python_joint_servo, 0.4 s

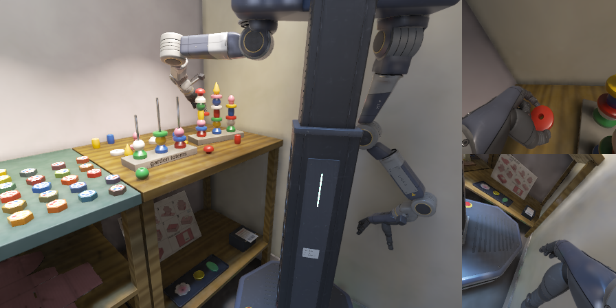R joints -7 6 125 45 4 -77 -167, 103 -288 547, 0 0 -100, 65 76 0, 96, tips 15 -12 123, 21 106 124, 4 106 125, -13 107 122, -28 104 102. L joints 84 85 -109 60 137 -49 -38, 474 522 959, 1 -37 -93, -100 -1 0, 32, tips 15 -15 124, 15 -79 125, 7 -44 63, -10 -42 56, -21 -41 52. Torso joints 642. Base. Camera -792 128 1172, 93 18 -32, 19 -98 1
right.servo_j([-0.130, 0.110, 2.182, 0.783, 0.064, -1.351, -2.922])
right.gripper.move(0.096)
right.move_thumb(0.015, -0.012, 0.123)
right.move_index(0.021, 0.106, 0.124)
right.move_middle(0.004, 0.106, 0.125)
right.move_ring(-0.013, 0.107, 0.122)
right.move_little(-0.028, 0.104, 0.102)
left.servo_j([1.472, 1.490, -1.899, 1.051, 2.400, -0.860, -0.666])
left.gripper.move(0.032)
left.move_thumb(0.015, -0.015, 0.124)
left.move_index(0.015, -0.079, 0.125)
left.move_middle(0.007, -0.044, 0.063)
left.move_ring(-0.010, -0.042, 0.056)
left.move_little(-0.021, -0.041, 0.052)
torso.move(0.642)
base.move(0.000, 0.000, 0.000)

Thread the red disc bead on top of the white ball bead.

right.servo_j([-0.130, 0.109, 2.181, 0.781, 0.066, -1.349, -2.923])
left.servo_j([1.481, 1.507, -1.887, 1.094, 2.392, -0.871, -0.649])
left.gripper.move(0.016)
left.move_thumb(0.016, -0.032, 0.121)
left.move_index(0.017, -0.060, 0.122)
left.move_middle(0.007, -0.045, 0.063)
left.move_little(-0.021, -0.041, 0.051)
